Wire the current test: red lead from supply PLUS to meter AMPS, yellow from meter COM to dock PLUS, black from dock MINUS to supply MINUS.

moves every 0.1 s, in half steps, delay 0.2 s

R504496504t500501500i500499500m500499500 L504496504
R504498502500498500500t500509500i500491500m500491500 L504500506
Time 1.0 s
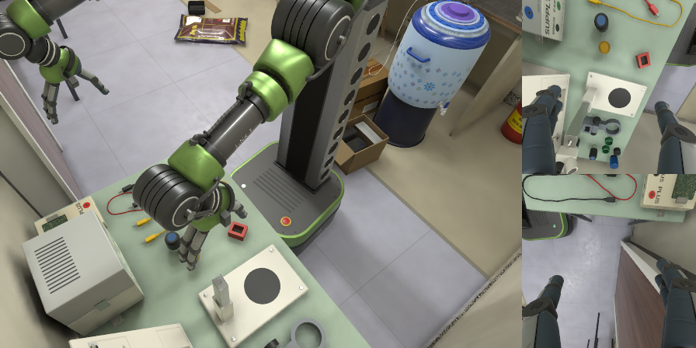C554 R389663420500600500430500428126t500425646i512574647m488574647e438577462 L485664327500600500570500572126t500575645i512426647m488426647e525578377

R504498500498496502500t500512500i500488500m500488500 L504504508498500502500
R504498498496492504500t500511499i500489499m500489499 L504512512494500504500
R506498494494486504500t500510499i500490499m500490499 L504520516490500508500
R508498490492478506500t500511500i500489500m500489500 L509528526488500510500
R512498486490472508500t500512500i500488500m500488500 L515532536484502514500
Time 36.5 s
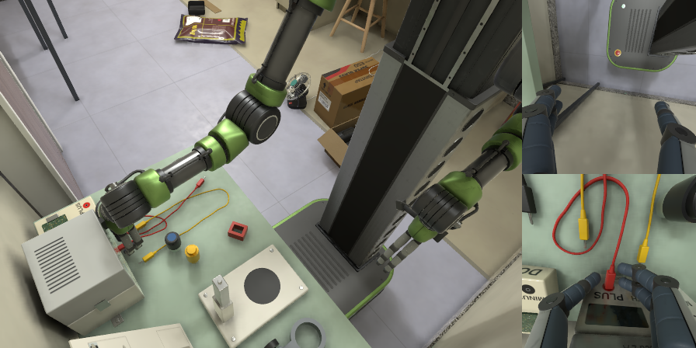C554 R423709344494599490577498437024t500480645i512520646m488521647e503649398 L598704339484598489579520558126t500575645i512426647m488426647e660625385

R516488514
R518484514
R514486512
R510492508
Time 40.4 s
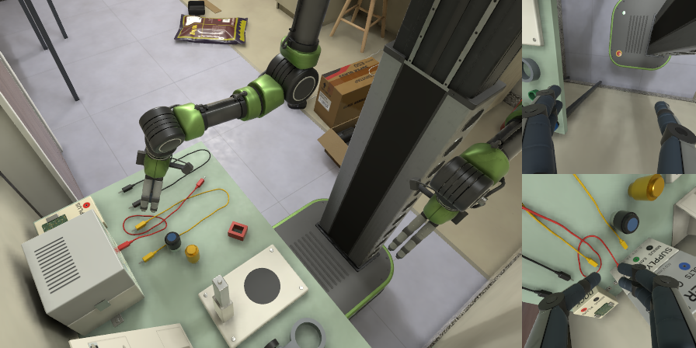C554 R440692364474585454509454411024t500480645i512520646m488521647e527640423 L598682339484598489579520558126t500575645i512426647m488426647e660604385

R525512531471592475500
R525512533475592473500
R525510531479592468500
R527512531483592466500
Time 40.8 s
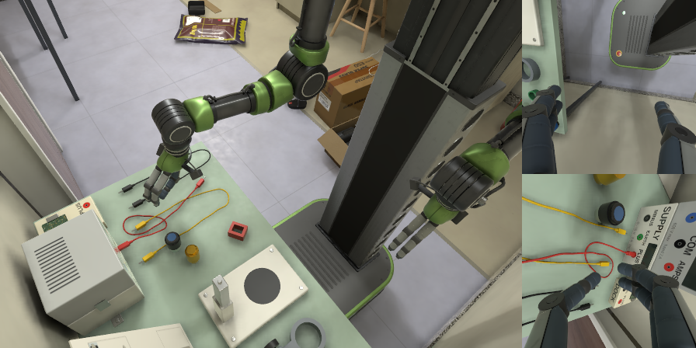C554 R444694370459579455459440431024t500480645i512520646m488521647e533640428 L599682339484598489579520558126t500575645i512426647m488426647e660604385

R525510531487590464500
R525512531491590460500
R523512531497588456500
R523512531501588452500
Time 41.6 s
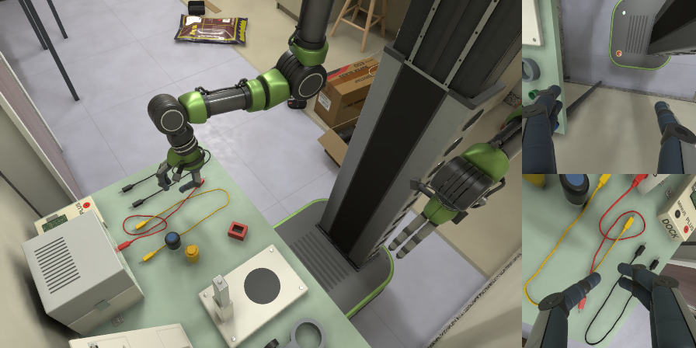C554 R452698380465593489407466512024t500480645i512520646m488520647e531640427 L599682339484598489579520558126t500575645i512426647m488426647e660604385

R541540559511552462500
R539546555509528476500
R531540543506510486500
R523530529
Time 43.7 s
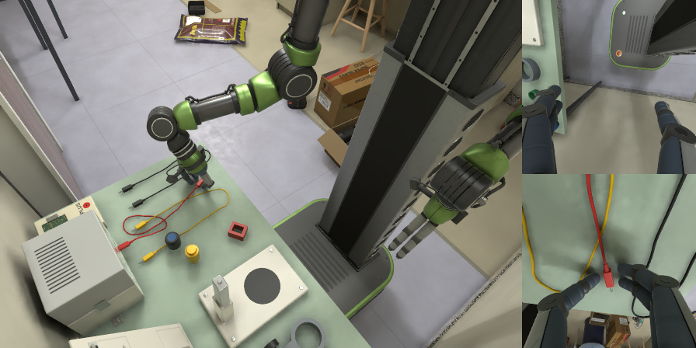C554 R464716396504599510418498557024t500479645i512520646m488520647e526640427 L599682339484598489579520558126t500575645i512426647m488426647e660604385

hold
Rt500506500i500495500m500494500
Rt500506500i500494500m500494500
Rt500506500m500494500
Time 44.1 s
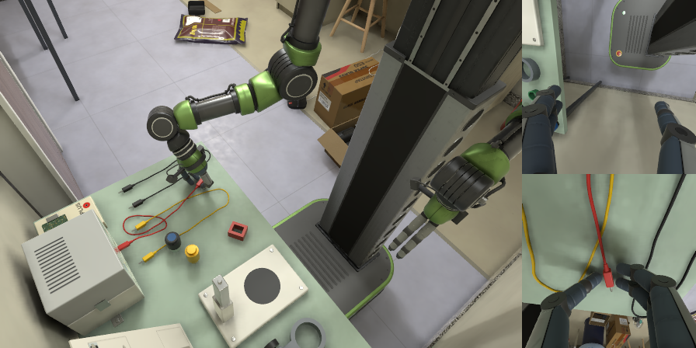C554 R464716396504599510418498557019t500481646i512519647m488516647e526640427 L599682339484598489579520558126t500575645i512426647m488426647e660604385

Rt500506500i500495500m500494500
Rt500500499i500495500m500499499
Rt500500499i500497500
Rt500510495i500494497m500491496
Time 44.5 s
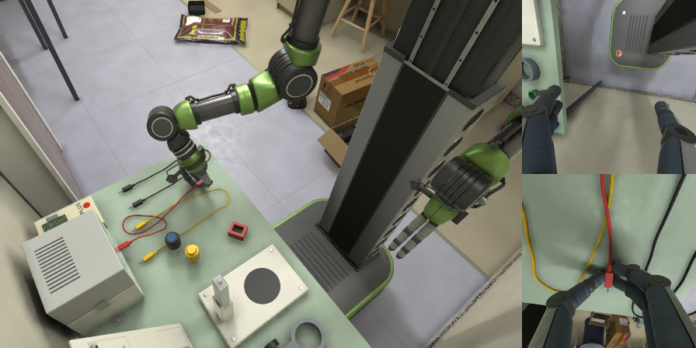C554 R464716396504599509418498557009t500486646i512513647m488511648e526640427 L599682339484598489579520558126t500575645i512426647m488426647e660604385

Rt500520491i500489495m500484494
Rt500525487i500484492m500480491
Rt500523488i500483493
hold
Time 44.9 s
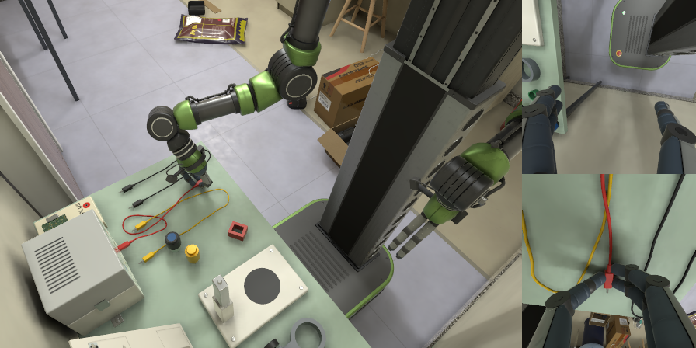C554 R463716396504599510418498557006t500488645i512511646m488510647e526640427 L598682339484598489579520558126t500575645i512426647m488426647e660604385

Rt500522489
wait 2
R500490498
R498476494
R490454488498502502500
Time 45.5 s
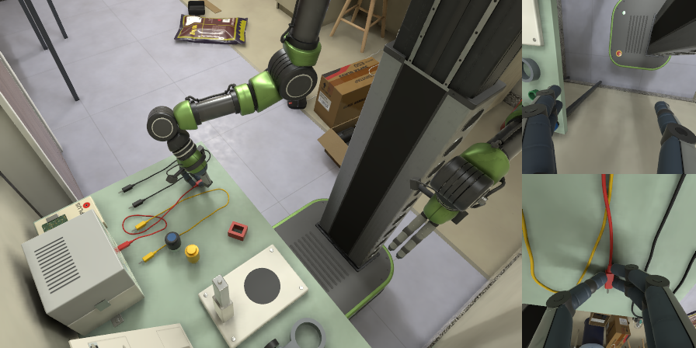C554 R463716396504599510418498557005t500489644i512511646m488510647e526640427 L599682339484598489579520558126t500575645i512426647m488426647e660604385

R484432482496504508500
R477408477492510516500
R475390471491516522500
R475382467487518522500
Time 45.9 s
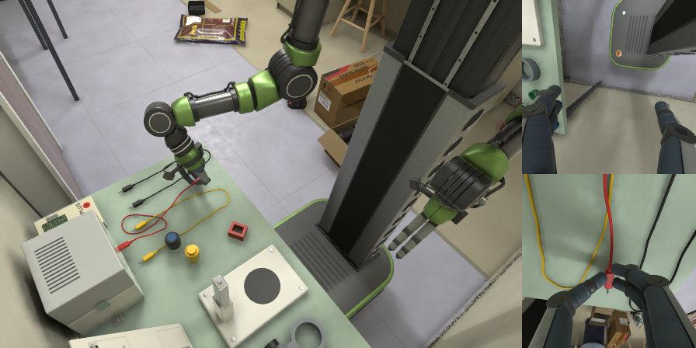C554 R462710395503600509418497558005t500489644i512511646m488510647e527640427 L598682339484598489579520558126t500575645i512426647m488426647e660604385

R479384464487516522500
R493402458487498526500
R507422452489476532500
R519444450493450538500
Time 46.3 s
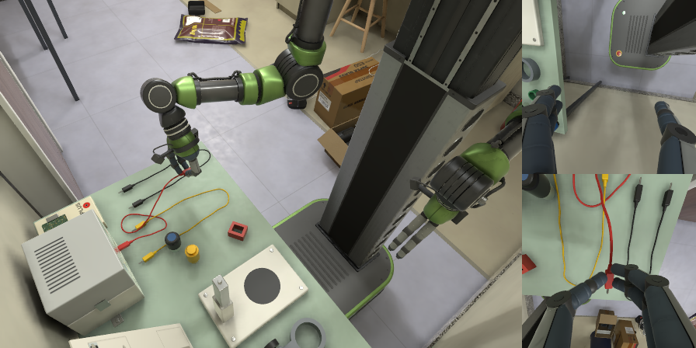C554 R457691389490600502425491565005t500489644i512511646m488510647e530640428 L599682339484598489579520558126t500575645i512426647m488426647e660604385

R527460451497430544500
R533474457501418546500
R533480461505412546500
R533484463507410544500
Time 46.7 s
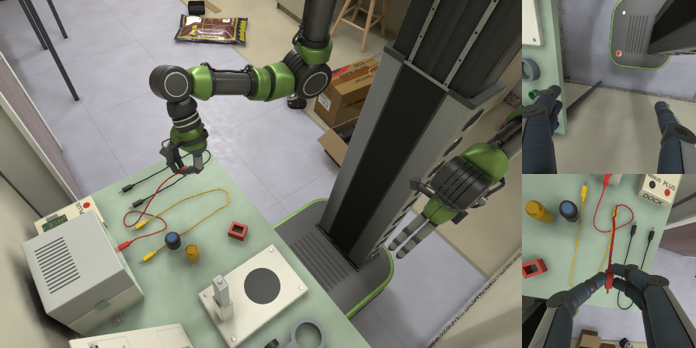C554 R459679381470595493415477548004t500489644i512511646m488510647e536640430 L598682339484598489579520558126t500575645i512426647m488426647e660604385

R533486463511408540500
R533488463513408536500
R531490463517408534500
R527490463519408532500
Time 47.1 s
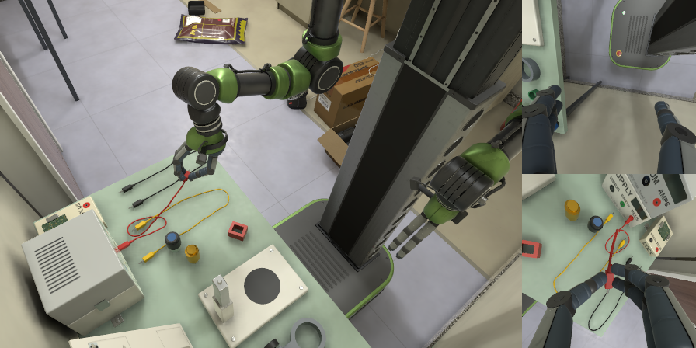C554 R464676374454585476412453499004t500489644i512511646m488510647e543640435 L599682339484598489579520558126t500575645i512426647m488426647e660604385

R521492463521406530500
R515492466525406527500
R507494466527406525500
R499498468531408523500
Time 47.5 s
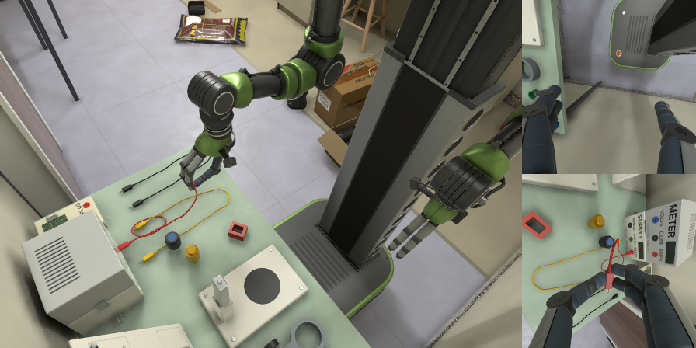C554 R469674367456580459437440451004t500489644i512511646m488510647e544640437 L599682339484598489579520558126t500575645i512426647m488426647e660604385

R491500472535408523500
R483502474539410521500
R477502477540410517500
R471506479544412513500
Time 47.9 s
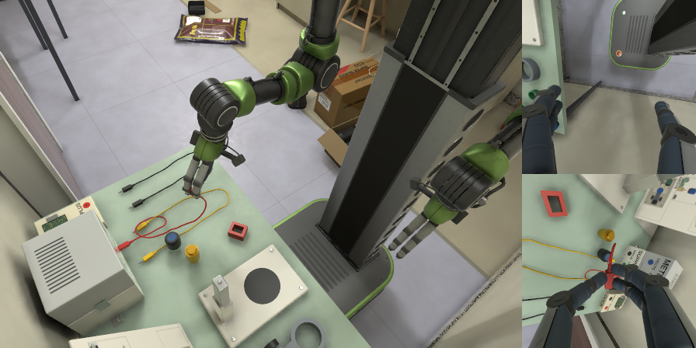C554 R470674362467581452476444421004t500489644i512511646m488510647e540640434 L599682339484598489579520558126t500575645i512426647m488426647e660604385

R465508479550414511500
R455510477554416509500
R443512475556420505500
R423518472550432501500
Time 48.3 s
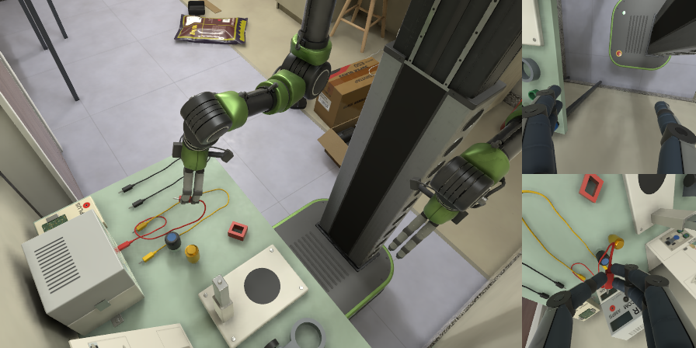C554 R465675358484591462532469411004t500489644i512511646m488510647e533640427 L599682339484598489579520558126t500575645i512426647m488426647e661604385

R403526468540450501500
R387530469524470499500
R381532469
R391530473
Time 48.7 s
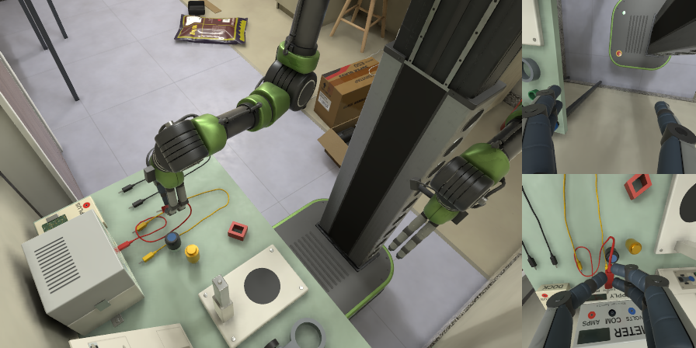C554 R453678353494599486567494426004t500489644i512511646m488510647e522638413 L599682339484598489579520558126t500575645i512426647m488426647e661604385

R407526476
R432518482498500502500
R456510489
R476504495
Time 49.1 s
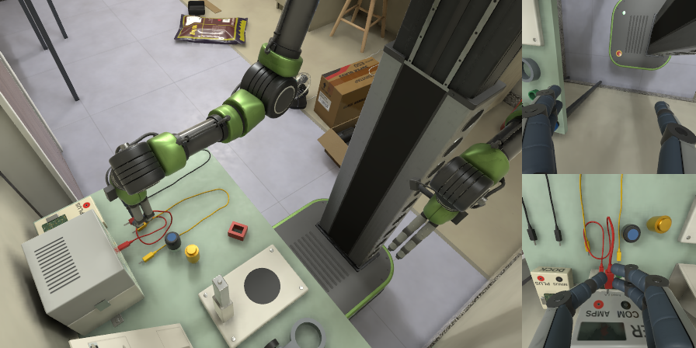C554 R434684348495600491572497431004t500489644i512511646m488510647e510632403 L598682339484598489579520558126t500575645i512426647m488426647e660604385

hold
hold
hold
hold
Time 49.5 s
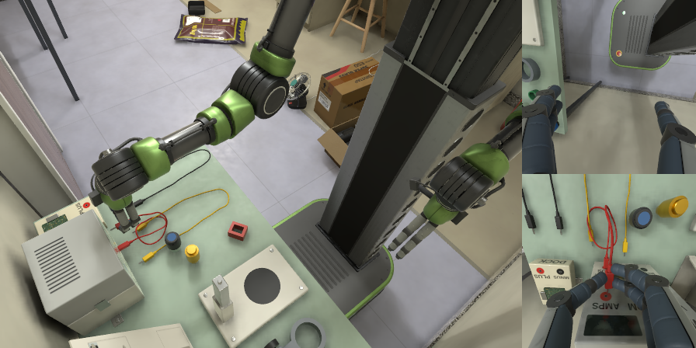C554 R428685347495599491572497431004t500489644i512511646m488510647e506630400 L598682339484598489579520558126t500575645i512426647m488426647e660604385

hold
hold
R504500500
hold
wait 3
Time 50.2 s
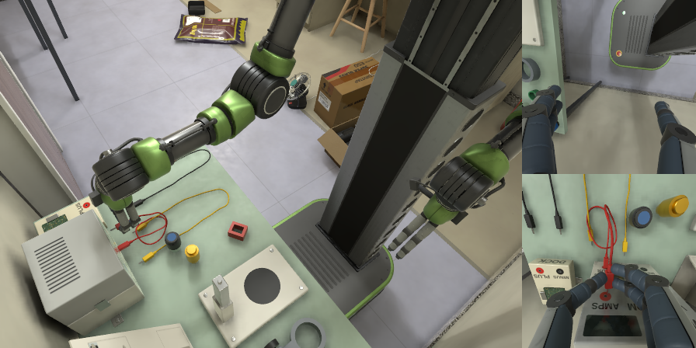C554 R428685346494599491572498431004t500489644i512511646m488510647e506630400 L598682339484598489579520558126t500575645i512426647m488426647e660604385

R500500504
R498500506500502500500
R496500504
R494498500
R492498496
R492498494
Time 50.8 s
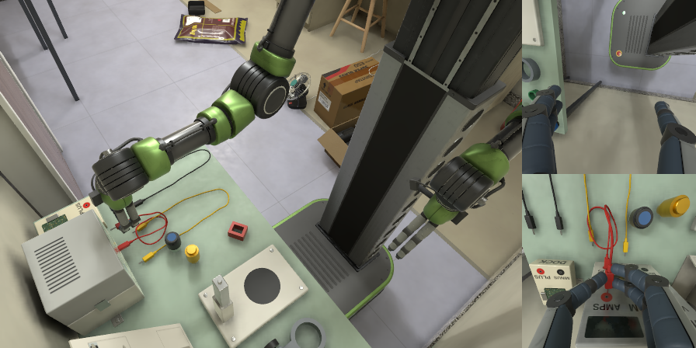C554 R428686347494599491572497430004t500489644i512511646m488510647e506630400 L598682339484598489579520558126t500575645i512426647m488426647e660604385

R492498494
R490498494
R490498494
R490498494
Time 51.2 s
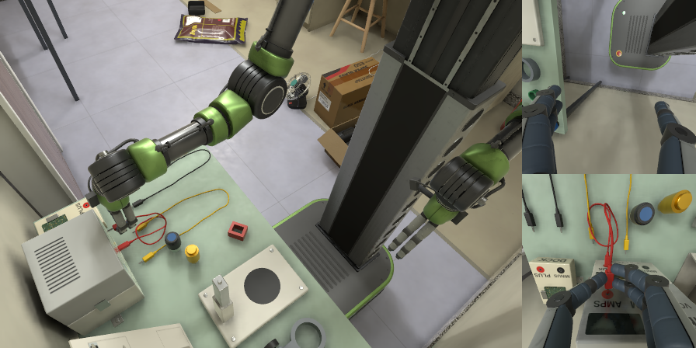C554 R427686346494599491571497430004t500489644i512511646m488510647e504629399 L598682339484598489579520558126t500575645i512426647m488426647e660604385

R490498492
R488498490
R486498490
R486498490
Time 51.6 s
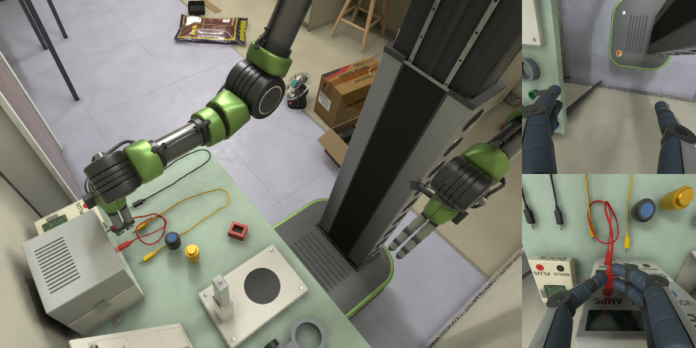C554 R425686345495599491571497430004t500490644i512511646m488511647e503628398 L599682339484598489579520558126t500575645i512426647m488426647e661604385

R484498488
R482498486
R480498486
R476498485
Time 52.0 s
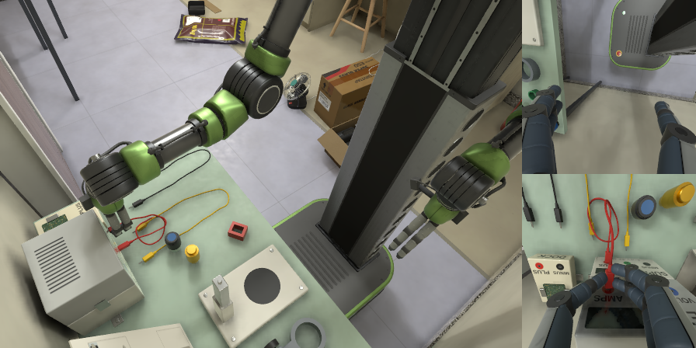C554 R424686344495600491571497430004t500490644i512511646m488511647e501627396 L599682339484598489579520558126t500575645i512426647m488426647e661604385

R478500485
R498502498500500500500
R498500498498500502500
hold
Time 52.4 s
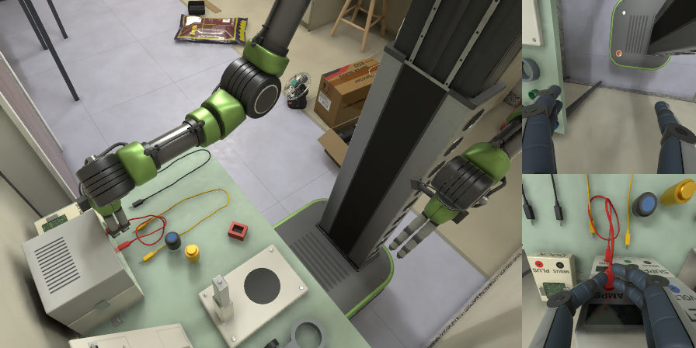C554 R423686344496600492572497430004t500490644i512512646m488511647e500626395 L599682339484598489579520558126t500575645i512426647m488426647e661604385

hold
hold
hold
R502500500498500504500
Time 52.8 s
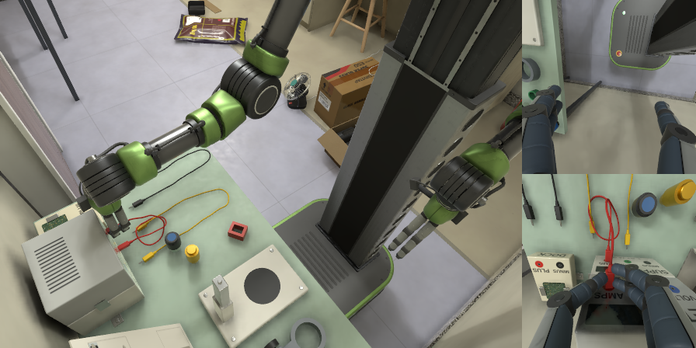C554 R423685344495600492572497430004t500490644i512512646m488511647e501626396 L598682339484598489579520558126t500575645i512426647m488426647e660604385

R504500502
R506500504
hold
hold
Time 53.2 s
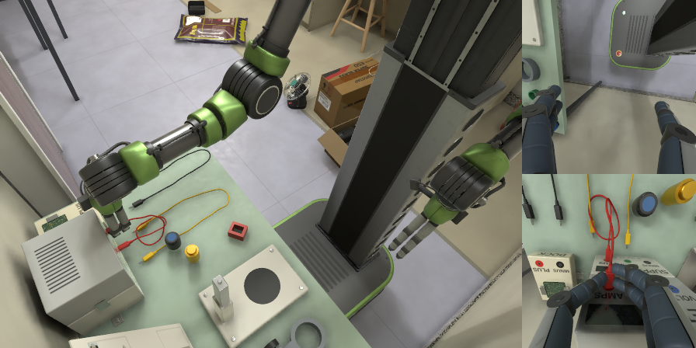C554 R424685344494599491572498430004t500490644i512511646m488511647e502627397 L599682339484598489579520558126t500575645i512426647m488426647e660604385

hold
Rt500521489i500483492
Rt500514493i500489495m500486493
Rt500500498i500500498m500499497
Rt500490501i500508500m500508499
Rt500489502i500509501m500509500
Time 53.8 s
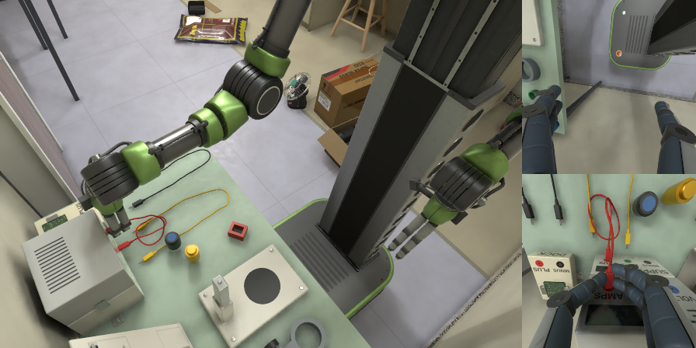C554 R424686344494599491572498430004t500490644i512511646m488511647e502628397 L598682339484598489579520558126t500575645i512426647m488426647e660604385

Rt500490502i500508501m500509500
Rt500496501i500504501m500504501
Ri500501500m500501500
Rt500501500
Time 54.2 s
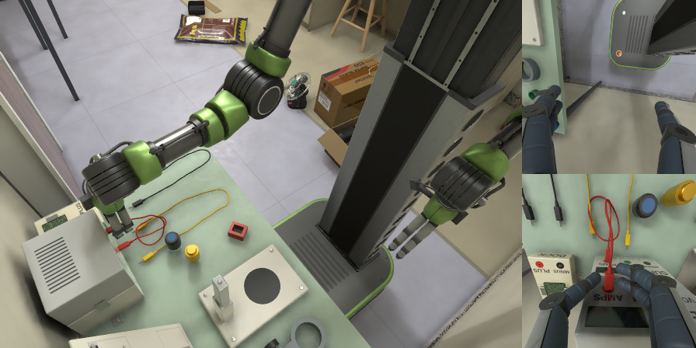C554 R424686344494599491572498430023t500479646i512519647m488519646e502628397 L599682339484598489579520558126t500575645i512426647m488426647e661604385

R502498502
hold
R504498504
R504498504
R508490502
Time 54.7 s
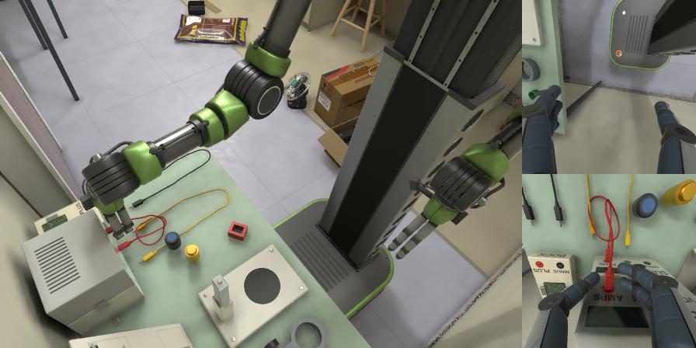C554 R424686344494599491572498430025t500479646i512520647m488520647e502628397 L598682339484598489579520558126t500575645i512426647m488426647e661604385

R512480500
R524468493
R534464485
R547480469500502498500
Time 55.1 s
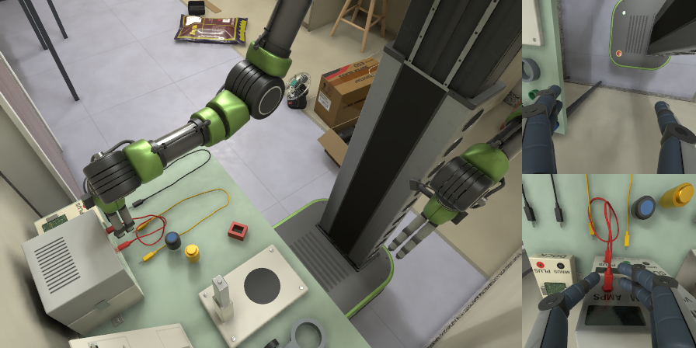C554 R425684344494599491572498430025t500479646i512520647m488520647e503628398 L598682339484598489579520558126t500575645i512426647m488426647e660604385

R553502453
R559534439500504498500
R560558435500506500500
R555580447500506500500
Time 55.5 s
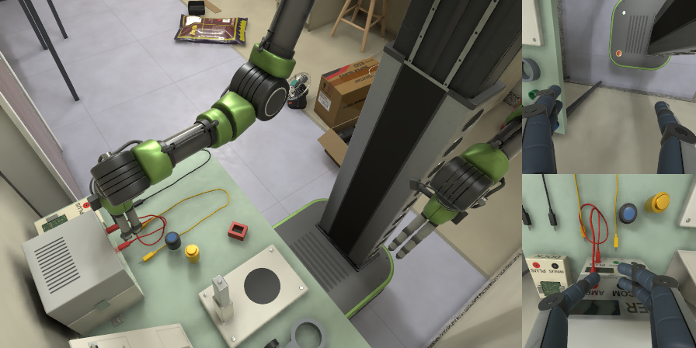C554 R432681340494599491571498430025t500479646i512520647m488520647e506629396 L598682339484598489579520558126t500575645i512426647m488426647e660604385

R543588467500506500500
R526588493500506500500
R508580518500506500500
R493570538
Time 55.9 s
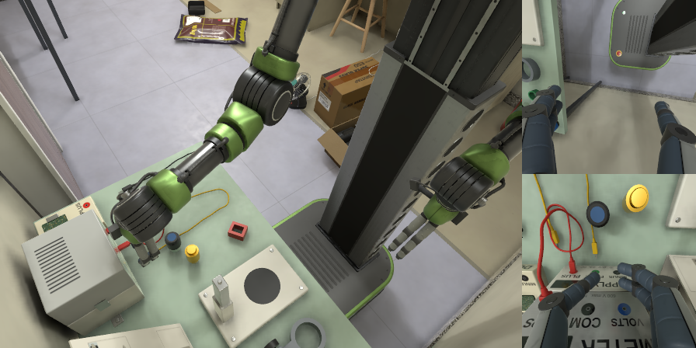C554 R441693330494599491569498427025t500479646i512520647m488520647e507627391 L598682339484598489579520558126t500575645i512426647m488426647e660604385

R481558552500504500500
R481544548
R485530536
hold
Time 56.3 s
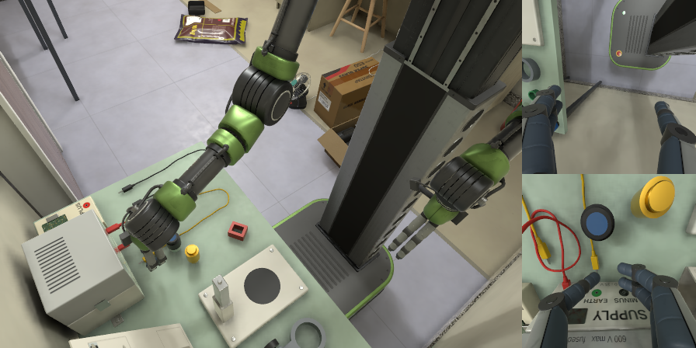C554 R441706335494599492567498426025t500479646i512520647m488520647e507627392 L598682339484598489579520558126t500575645i512426647m488426647e660604385

R496506508
hold
hold
hold
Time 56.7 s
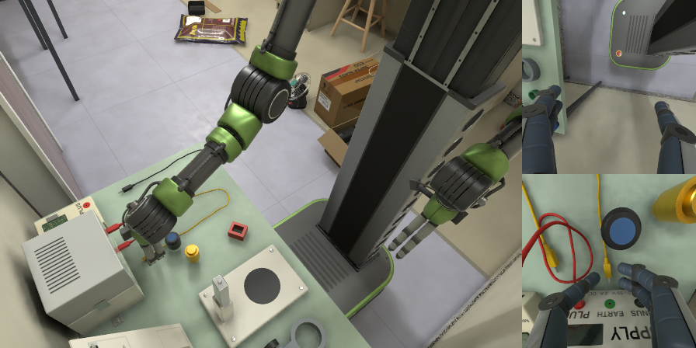C554 R439709339494599492566498425025t500479646i512520647m488520647e506628394 L598682339484598489579520558126t500575645i512426647m488426647e660604385

R500504502t500503499i500498500m500498500
R498512500t500510497i500493498m500493498
R498524500498498500500t500504499i500497499m500497499
R498532500t500510496i500492497m500492497
R500530502t500496501i500502501m500501501
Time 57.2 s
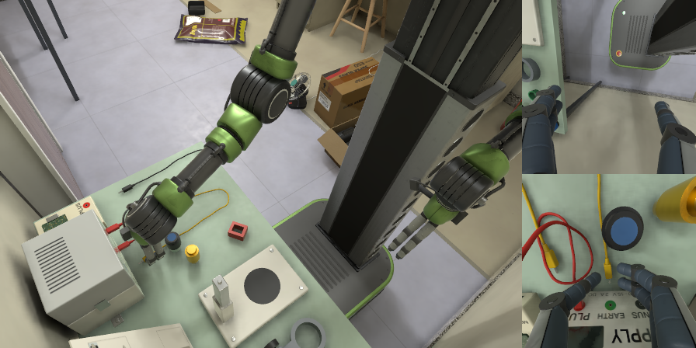C554 R438711339494599492566498425019t500482645i512518646m488518646e506628394 L598682339484598489579520558126t500575645i512426647m488426647e660604385

R502524502500500500500t500495502
Ri500504502
Rm500502501
Rt500498501
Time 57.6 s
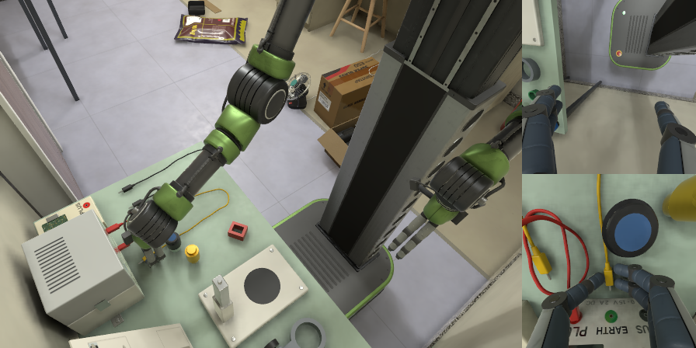C554 R438716339494599491567498426015t500484644i512516646m488516646e504626392 L598682339484598489579520558126t500575645i512426647m488426647e660604385

R500502502t500503501i500497501m500496500
Rt500504501i500496501m500495500
Rt500505500m500495500
Rt500506500i500494500m500495500
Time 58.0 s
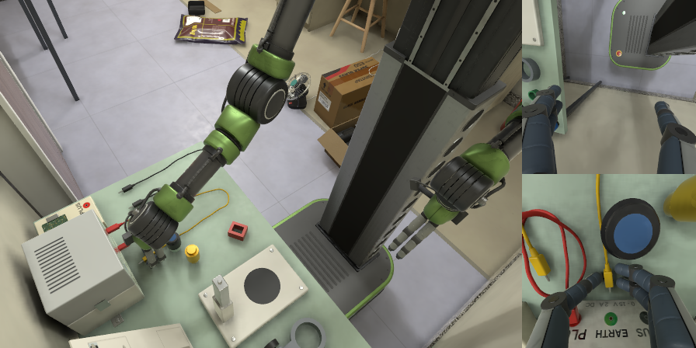C554 R438716339494599492567498426017t500482645i512516646m488517647e504626391 L599682339484598489579520558126t500575645i512426647m488426647e660604385

Rt500506500i500494500m500495500
Rt500502499i500499499m500499499
Rt500511495i500491497m500491497
Rt500520490i500484493m500484493
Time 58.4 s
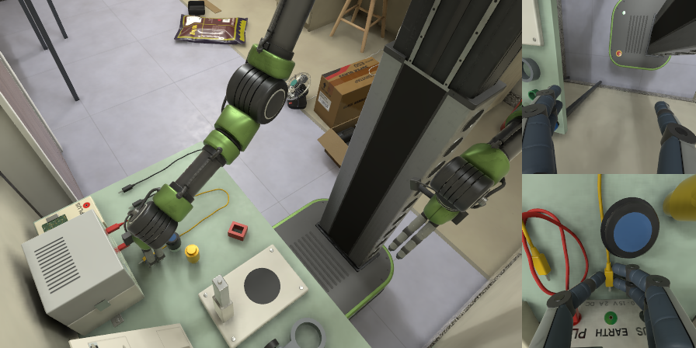C554 R438716339494599491567498426009t500487646i512513647m488512647e504626391 L599682339484598489579520558126t500575645i512426647m488426647e660604385

Rt500525487i500479491m500479491
hold
hold
R500492506500494500500
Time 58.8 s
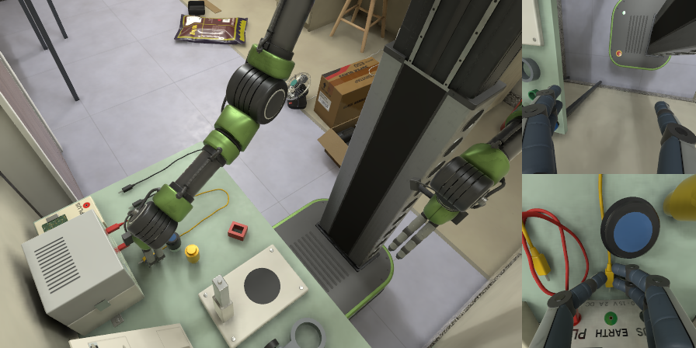C554 R438716339494599491567498426006t500489645i512512647m488511647e504626391 L599682339484598489579520558126t500575645i512426647m488426647e660604385

R500478510500488500500
R500460514500482500500t500521489i500482492m500482492
R500446516500480502500t500517492i500485494m500485494
R502430516500482502500
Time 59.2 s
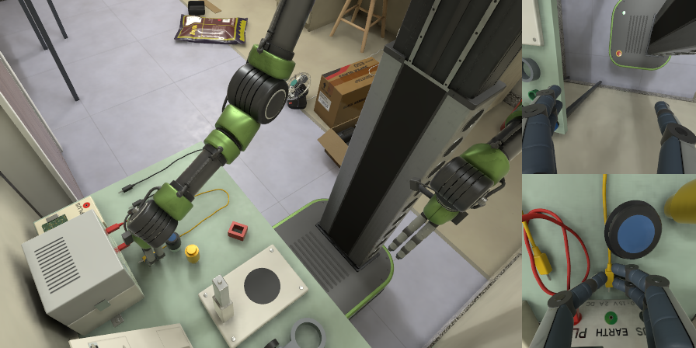C554 R438715339494599491569498427005t500489645i512512647m488511647e505627393 L598682339484598489579520558126t500575645i512426647m488426647e660604385

R504418514
R502410508500498500500t500519491i500483493m500483493
R500410500500506500500t500521489i500482492m500482492
R494416486500512500500t500523488i500480491m500480491
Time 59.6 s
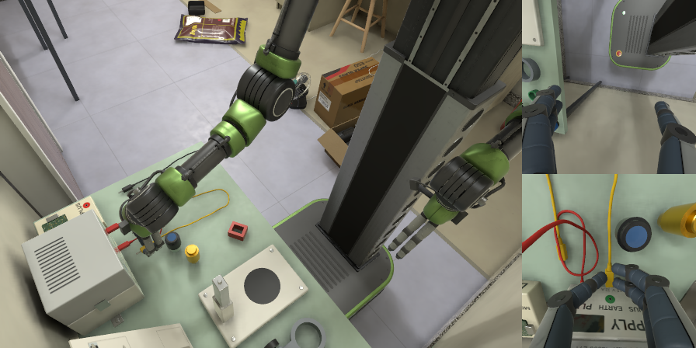C554 R438704342494599491576498435006t500489645i512512647m488511647e510631399 L598682339484598489579520558126t500575645i512426647m488426647e660604385

R489426476500518500500
R485442472500518500500
R485460474500514500500
R490480482500510500500
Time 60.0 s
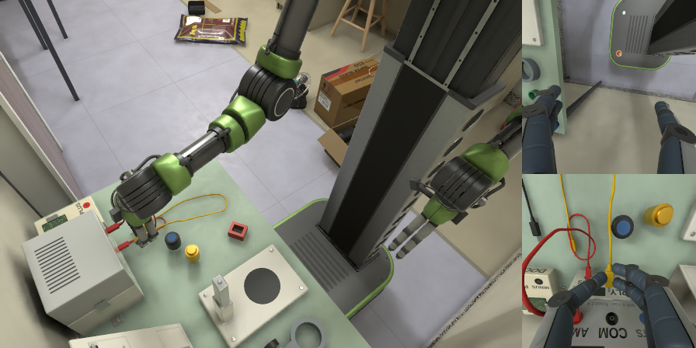C554 R437690340494599491572498431005t500489645i512512647m488511647e509631399 L598682339484598489579520558126t500575645i512426647m488426647e660604385

Rt500518491i500484493m500485493
Rt500517492i500485494m500485494
R502498500500500500500
hold
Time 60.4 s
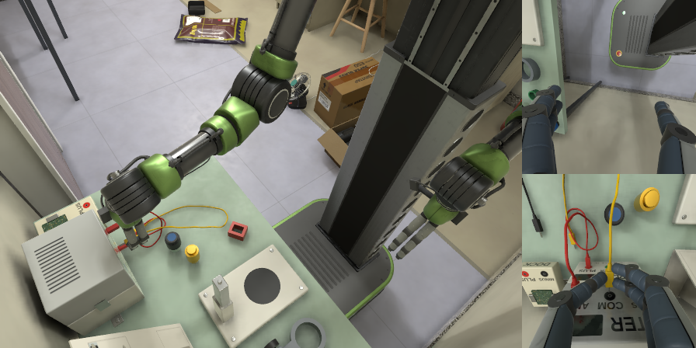C554 R435685337493599491567498426005t500489645i512512647m488511647e506628395 L598682339484598489579520558126t500575645i512426647m488426647e660604385

hold
R500500500
R496502496500498500500
R494502494
R492500494
